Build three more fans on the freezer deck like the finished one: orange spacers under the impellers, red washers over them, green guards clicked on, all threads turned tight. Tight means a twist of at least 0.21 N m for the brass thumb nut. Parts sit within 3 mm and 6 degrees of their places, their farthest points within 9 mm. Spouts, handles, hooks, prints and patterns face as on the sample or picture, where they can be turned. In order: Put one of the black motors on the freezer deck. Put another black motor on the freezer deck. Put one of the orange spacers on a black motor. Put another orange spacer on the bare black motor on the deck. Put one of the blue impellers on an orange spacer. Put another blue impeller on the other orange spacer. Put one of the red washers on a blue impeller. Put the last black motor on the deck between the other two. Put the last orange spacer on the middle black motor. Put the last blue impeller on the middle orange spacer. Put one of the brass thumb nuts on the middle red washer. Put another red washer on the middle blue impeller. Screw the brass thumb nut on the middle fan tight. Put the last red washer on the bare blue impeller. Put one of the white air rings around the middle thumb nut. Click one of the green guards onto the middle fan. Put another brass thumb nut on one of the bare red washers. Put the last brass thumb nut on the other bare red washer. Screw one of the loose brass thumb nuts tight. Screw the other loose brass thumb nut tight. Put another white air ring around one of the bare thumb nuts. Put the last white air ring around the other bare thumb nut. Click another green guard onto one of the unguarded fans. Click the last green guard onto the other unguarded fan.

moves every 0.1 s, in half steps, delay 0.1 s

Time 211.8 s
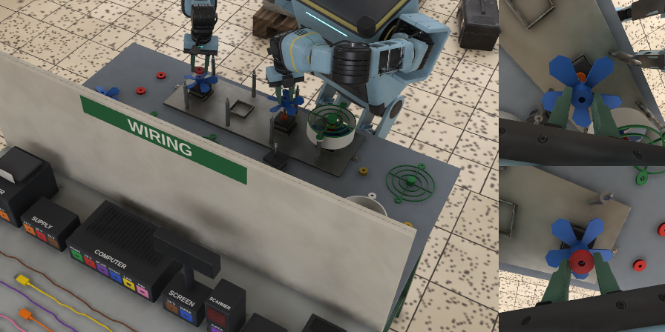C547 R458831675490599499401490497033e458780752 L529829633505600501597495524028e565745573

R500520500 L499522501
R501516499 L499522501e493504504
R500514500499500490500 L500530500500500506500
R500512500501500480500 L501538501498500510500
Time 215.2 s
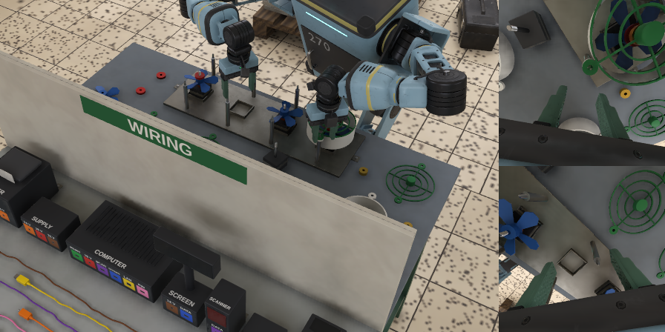C547 R494817628500600500411500454078e457776694 L557823582500600500596500526043e624748549

R565512417500478500500 L552518404
R565518417500478500500 L551518402499502501500
R562530417497478500500 L552520404
R559538422497478500500 L552520404
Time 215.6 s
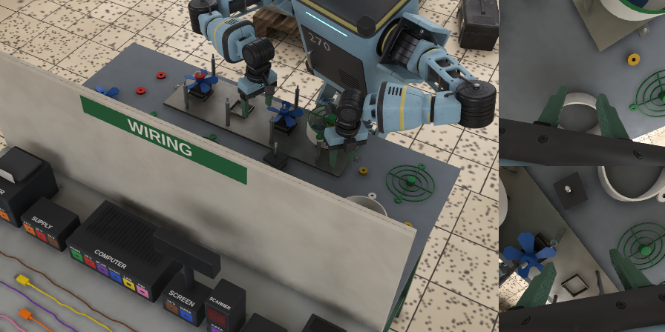C547 R508819609500600500421500439078e467777673 L569827561499600501597500526043e644758550

R549548435500482500500 L551522405499500499500
R540552446500486500500 L551524405
R525544465497490500500 L551524405
R515530481497494500500 L551524405499502499500
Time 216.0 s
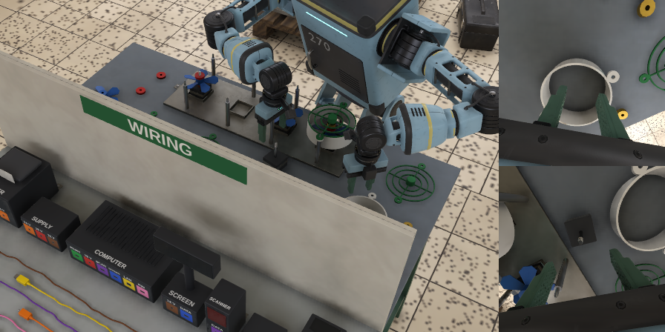C547 R519829594500600501430501429078e480781660 L581832540500600501597500526043e655766554

R504516493 L549526407
L549528407
L551528405
L549528407
